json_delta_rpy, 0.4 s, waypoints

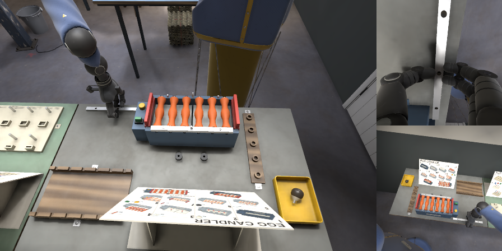R 571 -409 824, -1 0 -100, -95 -31 1, 13, tips 0 -18 157, 15 17 159, -15 16 159. Base. Camera 1013 112 1570, -52 -20 -83, -34 94 -2

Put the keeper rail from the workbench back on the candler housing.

{"arm": {"position": {"x": 0.2, "y": -0.3, "z": 53.2}, "grip": 0.00, "thumb": {"thumb_x": 0.0, "thumb_y": 9.7, "thumb_z": -5.2}, "index": {"index_x": 0.0, "index_y": -9.0, "index_z": -4.0}, "middle": {"middle_x": 0.0, "middle_y": -9.9, "middle_z": -3.8}}, "base": {"forward": 0.0, "left": -0.1, "turn_left": 0.0}}
